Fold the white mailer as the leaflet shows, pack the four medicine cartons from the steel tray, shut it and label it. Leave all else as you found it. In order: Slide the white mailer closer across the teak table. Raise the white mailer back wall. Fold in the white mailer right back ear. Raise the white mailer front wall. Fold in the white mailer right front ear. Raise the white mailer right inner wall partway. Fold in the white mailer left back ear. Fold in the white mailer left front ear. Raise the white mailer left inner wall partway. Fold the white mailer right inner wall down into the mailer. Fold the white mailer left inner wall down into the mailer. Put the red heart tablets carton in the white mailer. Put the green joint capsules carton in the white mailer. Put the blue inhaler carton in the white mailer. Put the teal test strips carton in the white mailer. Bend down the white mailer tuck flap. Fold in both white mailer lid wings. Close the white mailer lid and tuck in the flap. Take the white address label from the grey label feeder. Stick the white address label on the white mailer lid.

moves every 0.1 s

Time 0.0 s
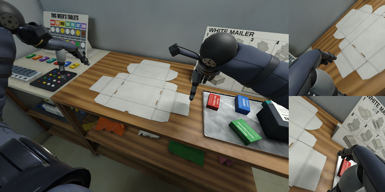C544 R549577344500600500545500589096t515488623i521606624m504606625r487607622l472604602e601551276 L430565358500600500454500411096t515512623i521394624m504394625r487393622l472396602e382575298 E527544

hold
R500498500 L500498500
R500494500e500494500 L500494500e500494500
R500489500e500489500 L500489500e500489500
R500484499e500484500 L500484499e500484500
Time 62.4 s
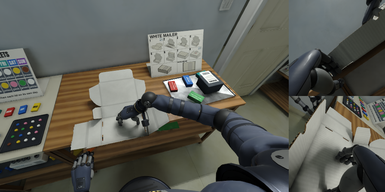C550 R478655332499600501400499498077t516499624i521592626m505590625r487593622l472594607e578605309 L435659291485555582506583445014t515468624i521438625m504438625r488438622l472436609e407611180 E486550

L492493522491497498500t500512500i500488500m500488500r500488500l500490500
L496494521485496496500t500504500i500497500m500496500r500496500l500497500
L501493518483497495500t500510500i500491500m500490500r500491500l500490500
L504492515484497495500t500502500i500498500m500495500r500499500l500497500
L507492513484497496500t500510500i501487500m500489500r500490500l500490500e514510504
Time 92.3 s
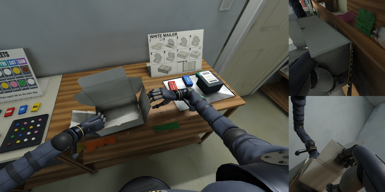C550 R509631347416550477452413487054t515512624i521581625m504580625r487582622l473583610e586614294 L436649337482550585402494483000t516462625i522449626m505450622r488455620l473452609e377600231 E486550

L503508502500500502500
Rm501502500 L504508502499500503500
L504508502499500504500t502466483r500502499
Rm500503501 L505508502
Rm499503501 L505508502499500503500i497519491m500503499
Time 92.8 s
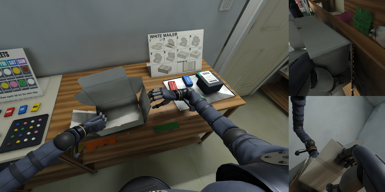C550 R509631347416549477452413487054t515512624i521581625m505581625r487582622l473583610e586614293 L438649337480549585402490483000t516463625i522449626m505451623r488456620l473452609e378601232 E486550

L505508502499500503500
L504508501499500503500
hold
Rm499502500
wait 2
R499506502e502498501
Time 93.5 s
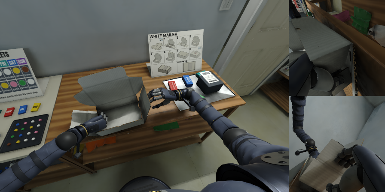C550 R509631347416549477452413487054t515512624i521581625m504582625r487582622l473583610e586614293 L438649338478548585402487483000t516463625i522449626m505452623r488457620l473452609e380603232 E486550

R500511501500501499500
R501514501
R501515500500500498500m499501500
R501516500
R501516500500501498500m500500501
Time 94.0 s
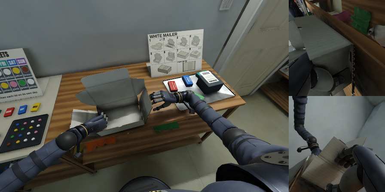C550 R510637347416550478452413487054t515512624i521581625m503582625r487582622l473583610e585615293 L439649338478548585402487483000t516462625i522449626m504452623r488456620l473452609e380603232 E486550

R500514500
R500512500 L500508500
Rm501501500
R499503501
R499502501
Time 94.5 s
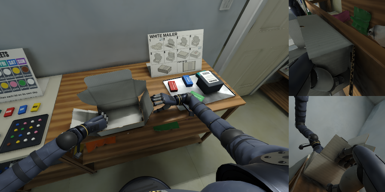C550 R510641346416550479451414488054t515512624i521581625m504581626r487582622l473583610e584616293 L439649338478548585402486483000t516462625i522449626m504452623r488456620l473452609e380603232 E486550

hold
hold
R500503501501500498500m500502500 L501508500
R502505501 L502508501
R503505501500500498500 L504508501
R505504502500500497500 L504509501
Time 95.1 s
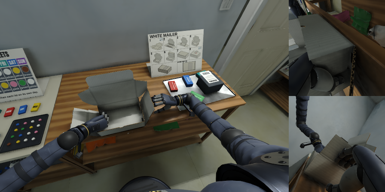C550 R512643347417552479449415488054t515512624i521581625m504580625r487582622l473583610e585615293 L440649338478548585403486483000t516462625i522449626m504451623r488456620l473452609e380604233 E486550

R506503503501500497500m500503500 L504509501
R506501503501500498500 L503509500
R507497503500500498500
R508492503500500498500
R509490503
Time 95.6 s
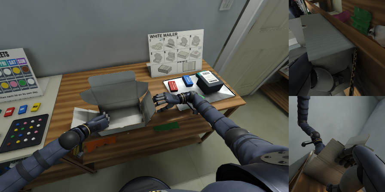C550 R516641348419556480446417487055t515512624i521581625m504583625r487582622l473583610e588614293 L441649338478548585402486482000t515462625i522449626m504451623r488455620l473452609e381605233 E486550

R509488503
R507488503
R505489502m500499500e509494500
R502494501
R500498501500500500500
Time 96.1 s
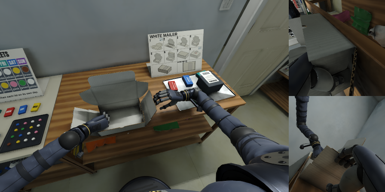C550 R519636348419556480446417487054t515512624i521581625m504582625r487582622l473583610e592611293 L441649338478548585403486482000t515462625i522449626m504451623r488455620l473452609e381605233 E486550

Rm500499500
Lm500503498r501503499
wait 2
R500501502
hold
R500501502
hold
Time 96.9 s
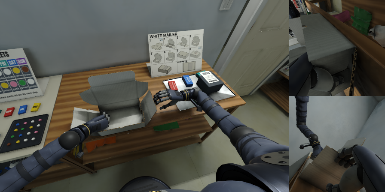C550 R519636349419556480446417487054t515512624i521581625m504581625r487582622l473583610e592611293 L441649338478548585403486482000t515462625i522449626m504451623r488456621l473452609e381605233 E486550

hold
R492497498500500501500
R483494495499501502500
R479494495499501503500
R477496495499500504500m500502500
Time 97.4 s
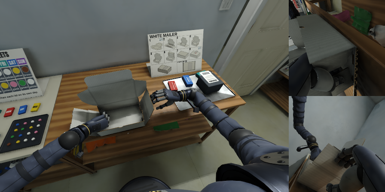C550 R514633347417553480448415488053t515512624i521581625m504579625r487582622l473583610e590613292 L440649338478548585403486482000t516462625i522448626m504452623r488457620l473452609e381605233 E486550

R474498494m500503500 L501509499t504466483m500502499r500500499
R473501494499500501500m500504501
R473503495500499501500m500505501
R475505495500499500500m500506501e490504502
R482504497m500507501
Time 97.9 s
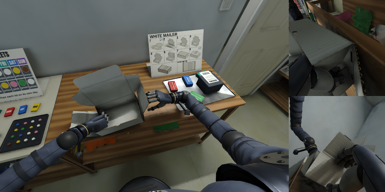C550 R502633344415549480453413489052t515512624i521581625m504577624r487582622l473583610e585616291 L440649339480547586402487484000t517463625i521448626m504453622r488457619l473452609e380603233 E486550

R490503498m500508501
Rm500509501
Rm500510502
R496503499m500510502
R503503501i500498501m501510502
R510503503m501510501
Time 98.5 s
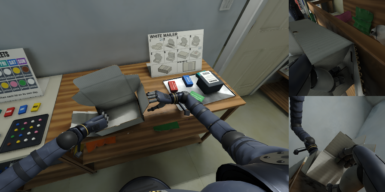C550 R503634344415549480452413489054t515512624i521583626m504580626r487582622l473583610e585617291 L440649339480547586402488484000t517463625i521448626m504453622r488457619l473452609e380603233 E486550

R515501505501499498500
R517501506501499498500i500498500
R518503507501499497500i500500499m500506500
R517504508501499496500
R517505508501499496500m499503500
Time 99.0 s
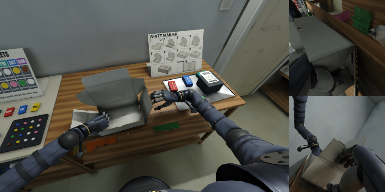C550 R511635347417553479449415487056t515512624i521580625m505586626r487582622l473583610e588614292 L441649338479548585402487483000t516463625i522448626m504452622r488457619l473452609e381604233 E486550

R518506507501499496500i500501500m499501499
R519507507501500497500m499500499
R518507507501500497500m500499499e506493505
R512505505m500498500
R505503502m500496500 L500507499
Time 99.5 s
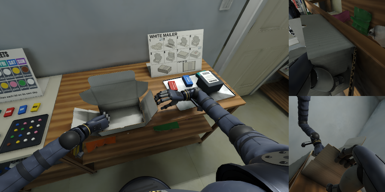C550 R521638350420557480445418486055t515512624i521581625m504584625r487582622l473583610e591611294 L441649338478548585403486482000t516462625i522448626m504451623r488455620l473452609e381605233 E486550

R502502501 L500505499500501500500t504467484m501503498
L500504499
R500500501
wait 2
Lm500504498r501503499
hold
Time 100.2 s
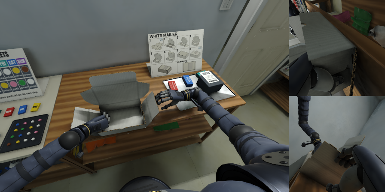C550 R521638350420557480445418486054t515512624i521581625m504582625r487582622l473583610e591611294 L441649338478548585402486483000t516462625i522448626m505451623r488455621l473452609e381604233 E486550

R499500500
R499500499
hold
R500500500m501500500
hold
Lr501504498
L500504499500500500500t503475489i497515493m500501499r500502499
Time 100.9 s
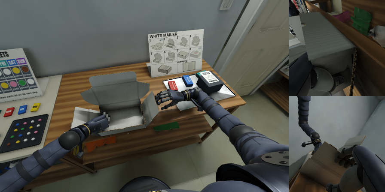C550 R521638349420557480445418486054t515512624i521581625m505581625r487582622l473583610e591611294 L441649338478548585402486483000t516462625i522448626m505451623r489455621l473452609e381604233 E486550

Rm499500500 L500505499t502481493i498512495m499500500
Lt502485495i500509496m499499500r500501499
L499505500501500500500t502489497i503508498m500499501l500499500
L499506499t502491497i501507498
Lt501492497i500506498m500498501
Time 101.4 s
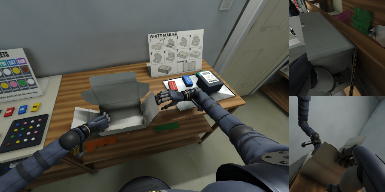C550 R521638349420557480445418486054t515512624i521581625m504581625r487582622l473583610e591611294 L441649338478548585402486483000t516463625i521448626m504449624r488454620l473451609e381605233 E486550

L499507500t501493498i500505498m500498501r500501499
L499507501i499503499
L499507502t501491498i500503499r499497501l500499500
L498507504i500502499m500499500
Rm501500500 L497507505t500492498
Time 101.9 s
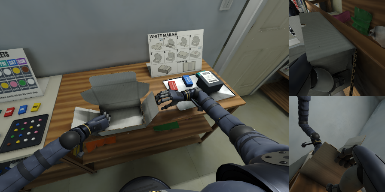C550 R521638350420557480445418485054t515512624i521581625m504581625r487582622l473583610e591611294 L441650339478548585402486483002t516465625i521450626m504447625r487453621l472451609e381605234 E486550

L497507505
Ll500499500
Lt501492498
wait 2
L498507502502500501500i500501500l500499500
Rm499501500 L498506502503500501500
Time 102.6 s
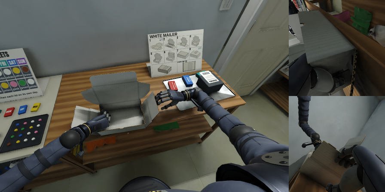C550 R521638350420557480445418486054t515512624i521581625m505581625r487582622l473583610e591611294 L441650339478548585402486483002t516465625i521450625m504446624r487452621l472449609e381605234 E486550

L498506502503500501500
L498506501503500501500
L498505501503500500500
L498506500503500500500
L498506500
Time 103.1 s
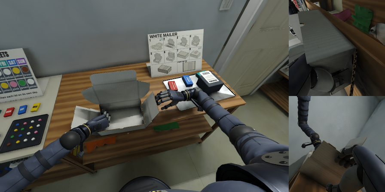C550 R521638349420557480445418486054t515512624i521581625m504582625r487582622l473583610e591611294 L441649339478545586403487482002t516464625i521448626m504446624r487452621l472449609e382606232 E486550

Rm501500500
hold
hold
R495496496499503501500 Lt502489497i499505498
R490492491499506502500 Lt502484495i499507497m500502499
R487492489499505503500m499500500 Lt502482494i499509497r500501500
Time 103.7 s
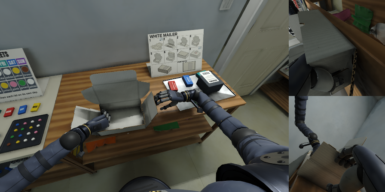C550 R519636348419556483445417489054t515512624i521581625m505581625r487582622l473583610e593612290 L441649339478545586403486482000t516463625i521448626m504447624r487452621l472449609e382606232 E486550

R485493490500503504500 Li499510496m500502499
R483494492500501504500 Li499512496
R483495493499500503500
R483496493499500502500
R484497494500500502500e497502498
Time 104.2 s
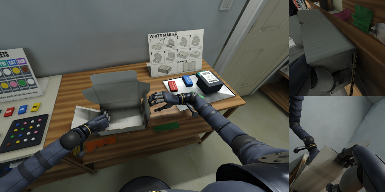C550 R510633343415551485450414491054t515512624i521581625m504581625r487582622l473583610e592615286 L441649339478545586403486482000t516462625i522448626m504448623r487452621l472449609e382606232 E486550

R489498496
hold
hold
hold
R492501498
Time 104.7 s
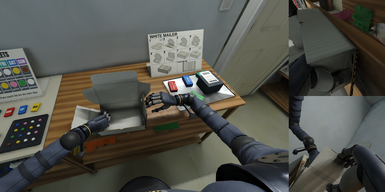C550 R507632342415550485451413491054t515512624i521581625m504581625r487582622l473583610e592616286 L441649339478545586403487482000t516462625i522448626m504448623r487452621l472449609e382606232 E486550

R485502495500501499500
R481504494500502497500
R482507495500502495500
R484510497501501493500i500501501
R488512498502500490500
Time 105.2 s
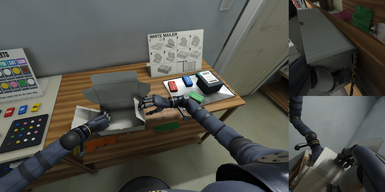C550 R499636339419557487443418491055t515512624i521583626m504582625r487582622l473583610e590617285 L441649339478545586403486482000t516462625i522448626m504448623r487452621l472449609e382606232 E486550

R492512500502500486500
R496512500502500484500m501498500
R502510501503500484500i500499499e514486510
R505507502502500486500m501496500
R504504502501500492500
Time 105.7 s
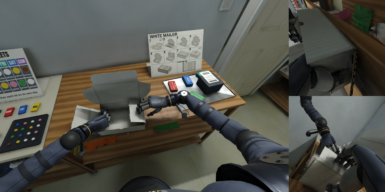C550 R499641339437577490424436488056t515512624i521582625m505585625r487582622l473583610e595611289 L441649339478545586403487482000t516462625i522448626m504448623r487452621l472449609e382606232 E486550

R502502501500500497500i500499500m500495500
Rm500494500
Rm500493499
hold
Rm500493499
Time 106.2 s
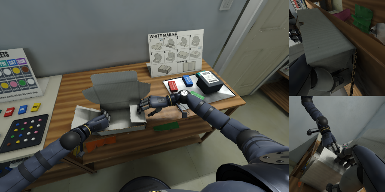C550 R500641339437577490424437488055t515512624i521581625m504583625r487582622l473583610e596611290 L441649339478545586403487482000t516462625i522448626m504448623r487452621l472449609e382606232 E486550

hold
R500502501500500499500
R500504501501500494500m500493499 Lt503484494r501501500
R501506501502500488500
R501506501502500486500
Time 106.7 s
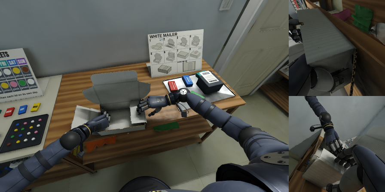C550 R500642339446584492417446486055t515512624i521581625m504583625r487582622l473583610e597609292 L441649339478545586403487482000t517462625i522448626m504448623r488453621l472449609e382606233 E486550

R500505501501500487500
R501504501501500491500
Rm500492499
hold
R501503501
R501502501
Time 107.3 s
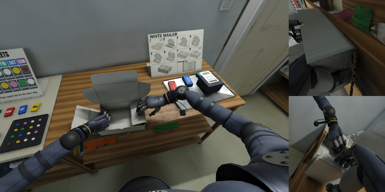C550 R500642339454589493412454485055t515512624i521582625m504582625r487582622l473583610e598606294 L441649339478545586403487482000t517462625i522448626m504448623r488453621l472449609e382606233 E486550

R505499500499500498500m500491499
R509495500499500497500
R512495501500500497500
R512496502
R508501502500500498500
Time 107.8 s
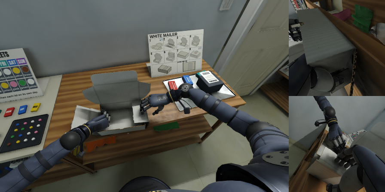C550 R505640340457590494411457486052t515512624i521581625m504578625r487582622l473583610e601603294 L441649339478545586403486482000t517462625i522448626m504448623r488453621l472449609e382606232 E486550

R503504501 L499505501
R500507501m500496500 L498504501
R500510501m500497500 L498503501500500500500
R500511500m500497501 L499503501
R500511500m500497501
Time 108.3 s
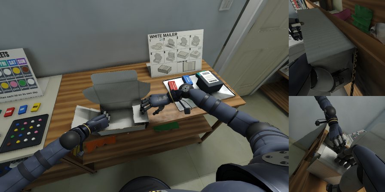C550 R505640340457590494411456485054t515512624i521581625m504581624r487582622l473583610e602603294 L441649340478545586403486482000t517462625i522448626m504448623r488453622l472449609e382606233 E486550

L500503501
hold
Rm500494501
Rm500493501
hold
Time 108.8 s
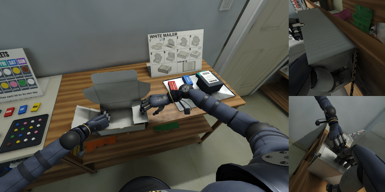C550 R505641340457590494411456485055t515512624i521582625m504583625r487582622l473583610e602603294 L441649340478545586403487482000t517462625i522448626m504448623r488452622l472449609e382606233 E486550

Lt503484494i498510496r500502499
hold
Rm500491500
L500505500i499508497
Rm500490500 L500506500501501501500
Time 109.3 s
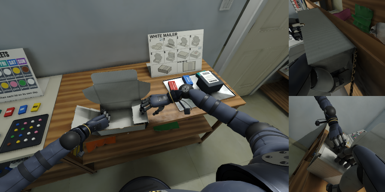C550 R505641340457590494411456485055t515512624i521582625m504583626r487582622l473583610e602603294 L441649340478545587403487482000t516463625i520450625m504448623r488453621l472449609e382606233 E486550

R498505501 L500507500502500501500
R496503501i501499500 L499507500
R489502500499500497500i500499500m499491500
R483501499500500496500t500504500i500496500m500495500r500496500l500498500 L499507500
R479503499501500493500i500498500m500499500r500493500l500494500e489497514
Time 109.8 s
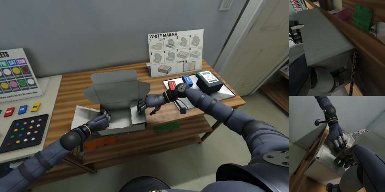C550 R500640339460591494410460485049t515514624i521579625m504576625r487580622l473582610e599604296 L441649339478544587403486482000t516463625i520450625m504448623r488454621l472449609e382606232 E486550

R477505498501500490500t501508500i500497500m500501500
R482507498501500488500m500501500
R490507499501500486500 Li500507498
R494509499502500484500
R495512499502500482500
